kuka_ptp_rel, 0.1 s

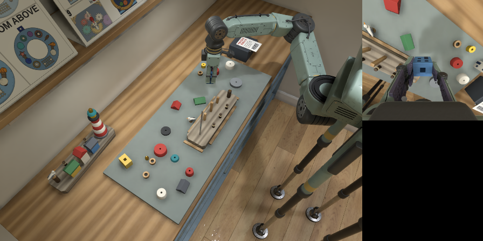R joints 62 101 -76 111 105 -99 21, 668 -38 133, 0 0 -100, 52 -86 0, 39. Torso joints 619. Base. Camera 320 730 977, 32 -48 -82, -84 -54 -1

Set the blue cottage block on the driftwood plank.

PTP_REL {A1 -0.57, A2 0.10, A3 0.79, A4 0.28, A5 0.46, A6 -0.60, A7 -5.45}
GRIP(27.0)
